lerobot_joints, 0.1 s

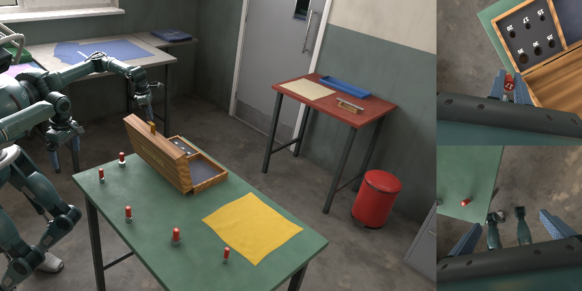R joints 113 32 -90 104 -68 96 -107, 405 -97 231, 0 0 -100, 0 -100 0, 110. L joints 115 67 -106 97 -91 85 -133, 501 394 180, 25 8 -96, 31 -95 0, 17. Torso joints 318. Base. Camera 1141 -983 988, -18 83 -53, 96 27 10
{"right_j1.pos": 112.6, "right_j2.pos": 32.0, "right_j3.pos": -90.2, "right_j4.pos": 104.3, "right_j5.pos": -68.5, "right_j6.pos": 96.5, "right_j7.pos": -106.6, "right_grip.pos": 100, "left_j1.pos": 114.8, "left_j2.pos": 66.8, "left_j3.pos": -105.9, "left_j4.pos": 97.2, "left_j5.pos": -91.1, "left_j6.pos": 85.4, "left_j7.pos": -132.5, "left_grip.pos": 16, "t1.pos": 318.1, "forward.pos": 0.0, "left.pos": 0.0, "turn_left.pos": 0.0}

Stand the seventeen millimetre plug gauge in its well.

{"right_j1.pos": 112.6, "right_j2.pos": 32.0, "right_j3.pos": -90.2, "right_j4.pos": 104.2, "right_j5.pos": -68.4, "right_j6.pos": 96.5, "right_j7.pos": -106.6, "right_grip.pos": 100, "left_j1.pos": 112.4, "left_j2.pos": 59.7, "left_j3.pos": -107.9, "left_j4.pos": 83.6, "left_j5.pos": -89.7, "left_j6.pos": 80.9, "left_j7.pos": -138.9, "left_grip.pos": 8, "t1.pos": 317.6, "forward.pos": -0.1, "left.pos": 0.0, "turn_left.pos": 0.0}
